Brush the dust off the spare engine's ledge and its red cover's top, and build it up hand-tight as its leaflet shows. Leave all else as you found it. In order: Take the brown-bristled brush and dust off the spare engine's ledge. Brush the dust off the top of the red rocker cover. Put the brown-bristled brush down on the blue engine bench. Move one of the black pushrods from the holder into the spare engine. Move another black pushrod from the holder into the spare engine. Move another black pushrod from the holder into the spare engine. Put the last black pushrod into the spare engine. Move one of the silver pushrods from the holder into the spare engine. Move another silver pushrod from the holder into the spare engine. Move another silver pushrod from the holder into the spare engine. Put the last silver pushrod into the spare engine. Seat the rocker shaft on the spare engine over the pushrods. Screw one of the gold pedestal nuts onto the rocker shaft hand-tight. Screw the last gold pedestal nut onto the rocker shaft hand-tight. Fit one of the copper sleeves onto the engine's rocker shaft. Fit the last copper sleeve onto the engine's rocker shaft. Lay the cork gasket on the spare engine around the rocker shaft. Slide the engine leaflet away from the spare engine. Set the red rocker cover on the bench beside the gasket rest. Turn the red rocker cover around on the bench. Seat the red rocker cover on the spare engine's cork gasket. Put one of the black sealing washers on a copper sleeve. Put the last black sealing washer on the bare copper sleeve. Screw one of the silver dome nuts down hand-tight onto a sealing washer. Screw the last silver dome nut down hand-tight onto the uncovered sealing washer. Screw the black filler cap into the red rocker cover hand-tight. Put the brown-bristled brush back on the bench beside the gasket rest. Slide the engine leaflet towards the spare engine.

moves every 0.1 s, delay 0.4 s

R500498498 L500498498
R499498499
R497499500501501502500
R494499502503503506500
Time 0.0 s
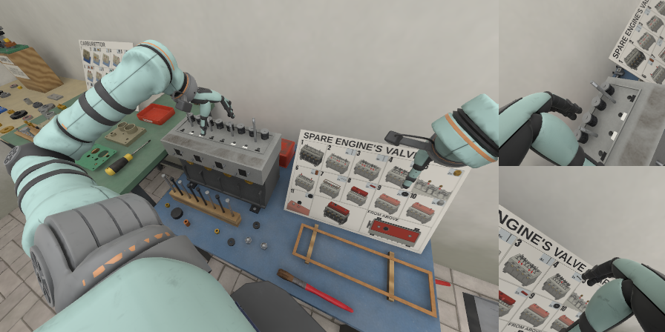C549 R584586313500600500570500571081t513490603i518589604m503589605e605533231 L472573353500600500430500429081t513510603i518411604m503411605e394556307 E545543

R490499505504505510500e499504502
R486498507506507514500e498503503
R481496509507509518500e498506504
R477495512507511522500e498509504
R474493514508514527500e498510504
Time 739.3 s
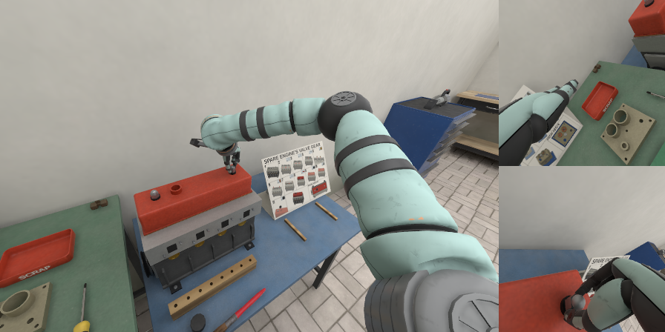C534 R491592380500600500544499590011t512524604i513556605m505538553e547526330 L379577261500600499536499407025t546413563i522380581m504371586e381539165 E466530

Rm500498506
R501499499500484500500m500500505
R501499499500461500500m500501504
R503498500500449500500i499501500m500500502
R504498500500446501500t500499500m500500502e543511496
R503499499500445501500
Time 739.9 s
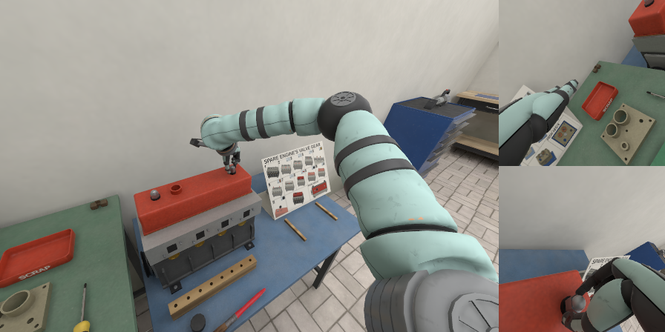C534 R491593380501600500541500591014t513520604i513558605m505536558e547526331 L379577261500600499536499407025t546413563i522380581m504371586e381539165 E466530

R501499499499445500500
R501499500499447500500
R501498501500448501500i500499500
R501498501500447501500t500504500i500495500
R501498500499447501500
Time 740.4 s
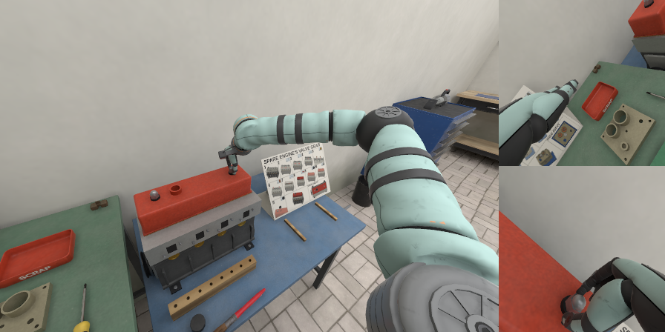C534 R490593380502600500447501585016t513520604i512559605m505536562e567532329 L378577261500600499536499407025t546413563i522380581m504371586e380539166 E466530

R500498499499460502500i500495500
R500499498500482502500t500499500i500498500
R501499498500510501500t500505499i501493498
R502498499500537500500t501513497i502486496m500500498e517482494
R502498499500550500500t502520494i503480493m500500497
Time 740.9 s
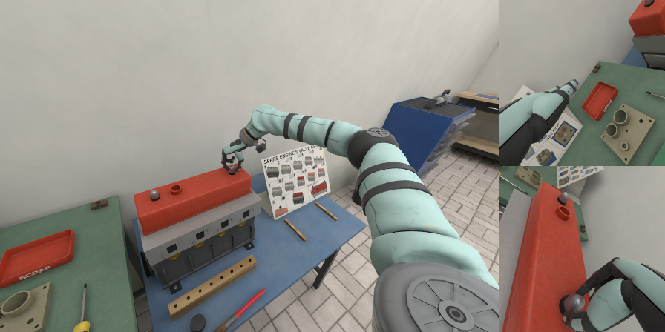C534 R491593381501600501400501503011t513523604i512556605m505536562e567543331 L379577261500600499536499407025t546413563i522380581m504371586e380539165 E466530

R501498498500552501500i503481493
R501498498500552501500m500500497
R500498498501552500500t503514496i503484494m500500497
R500498498501552500500t502510497i502487496
R500497499501553500500t502508498i502489497m500500497e466486504
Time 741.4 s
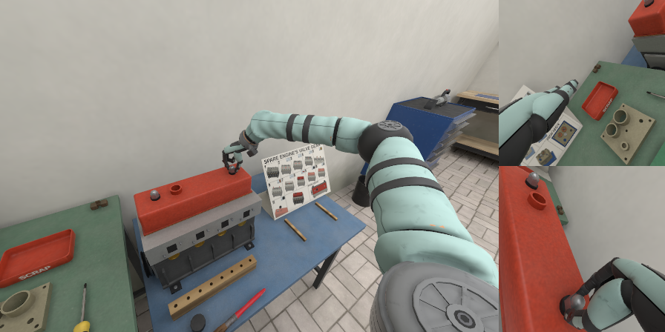C534 R491593381501600500413501549007t512526604i513553605m505536560e571539330 L379577261500600499536499407025t546413563i522380581m504371586e381539165 E466530

R500497499501554500500t501506499i501491498
R500498499501554500500t501504499i501493498m500500497
R500498499501544499500t501503499i500494498m500501498
R500497499501522499500i501496499m500501500
R500497499501506499500t502502499m500500502
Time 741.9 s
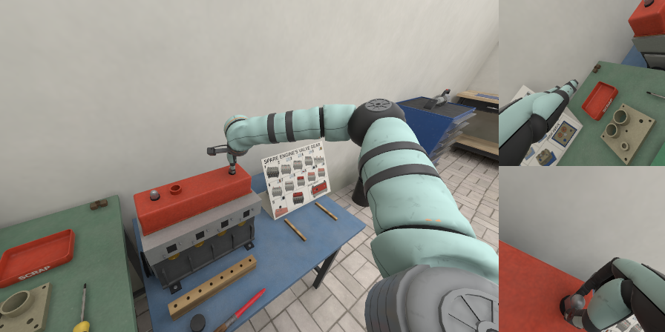C534 R491593380500600499495501600008t512525604i513553605m506536556e562529330 L379577261500600499536499407025t546413563i522380581m504371586e381539165 E466530

Rt502505499i501493498
Rt503508498i501490497m500500501
Rt501505499i500495498m500500499
Rt499500500i501500500
R501498498t499499500i500502500
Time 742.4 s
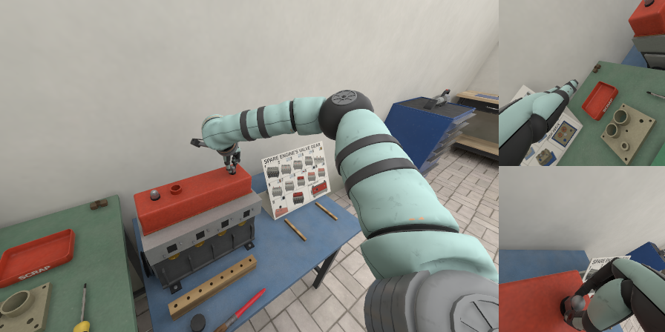C534 R491593380500600501544499590009t512524604i513554605m506537555e547526330 L379577261500600499536499407025t546413563i522380581m504371586e381539165 E466530

Rt500498500i500502500
Rt500497500i500502500
Rt500496500i500502500
Rt500498500i500503500
Rm500500502
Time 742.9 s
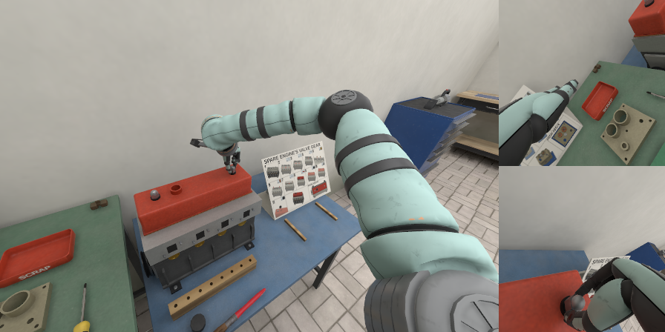C534 R491593380500600501544499590010t511523604i513555605m506537555e547526330 L379577261500600499536499407025t546413563i522380581m504371586e381539165 E466530

R501499500500490500500t501500500m500500505
R501499500500468500500t501499500e527503500
R502499499500452500500m500500505
R502498499499447500500
R503498499499446500500m500500503
R502498500500447501500
R501499500500448501500
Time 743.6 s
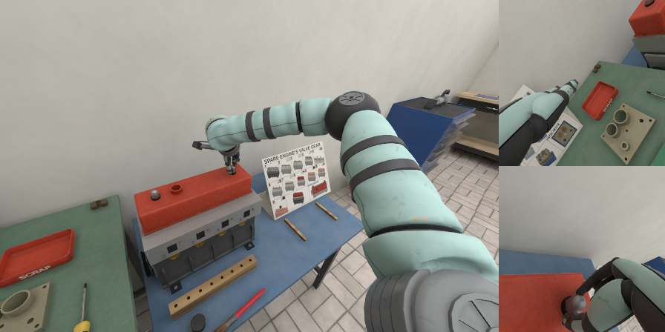C534 R491593380501600501523499597015t512520604i513559605m506537558e553526330 L379577261500600499536499407025t546413563i522380581m504371586e381539165 E466530

R500499500500449501500e512526503
R500498501499448501500t501503501i500496500
R501498500499447501500t501504500i500495500
R501498499500453502500t500504500i500495500
R500498499500473502500t500502500i500498500
